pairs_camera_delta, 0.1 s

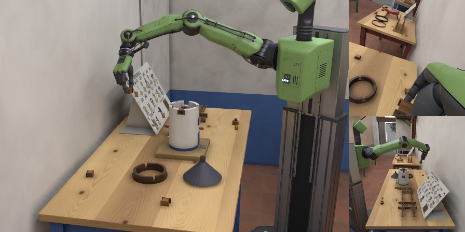R -192 -116 1943, 19 95 25, -43 31 -85, 11, tips 15 29 124, 15 65 125, 7 45 63, -10 43 56. Base. Camera 1643, 0 -94 -34

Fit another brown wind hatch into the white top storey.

position x=-3 y=+3 z=-1 rotation rx=+0.2 ry=+0.1 rz=-0.1 grip=-11 thumb thumb_x=+1 thumb_y=+9 thumb_z=-3 index index_x=+1 index_y=-10 index_z=-3 middle middle_x=+0 middle_y=-1 middle_z=+1 ring ring_x=+0 ring_y=+0 ring_z=+0 | base forward=-11 left=+0 turn_left=+0.5
